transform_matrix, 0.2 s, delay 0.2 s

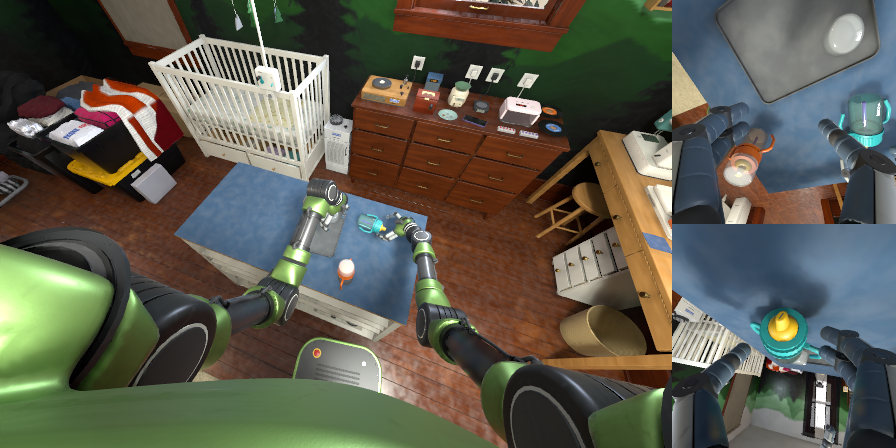R 688 -99 65, 33 63 -70, -94 23 -24, 76, tips 0 -46 145, 12 48 147, -12 47 146. L 592 115 182, -7 5 -100, 80 -59 -9, 76, tips 0 48 145, 12 -46 147, -12 -46 146. Base. Camera 103 13 944, 53 11 -84, 19 -98 0
right matrix: -0.013 -0.942 0.334 0.688 -0.741 0.234 0.629 -0.099 -0.671 -0.239 -0.702 0.065; gripper: 0.076; thumb: 0.000 -0.046 0.145; index: 0.012 0.048 0.147; middle: -0.012 0.047 0.146
left matrix: 0.593 0.802 -0.069 0.592 0.805 -0.591 0.051 0.115 0.000 -0.086 -0.996 0.182; gripper: 0.076; thumb: 0.000 0.048 0.145; index: 0.012 -0.046 0.147; middle: -0.012 -0.046 0.146
base: 0.000 0.000 0.000

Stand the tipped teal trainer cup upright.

right matrix: -0.015 -0.943 0.334 0.700 -0.742 0.234 0.628 -0.078 -0.670 -0.239 -0.703 0.038; gripper: 0.061; thumb: 0.000 -0.037 0.145; index: 0.012 0.040 0.147; middle: -0.012 0.039 0.146
left matrix: 0.593 0.802 -0.070 0.592 0.805 -0.591 0.051 0.116 0.000 -0.087 -0.996 0.182; gripper: 0.077; thumb: 0.000 0.047 0.145
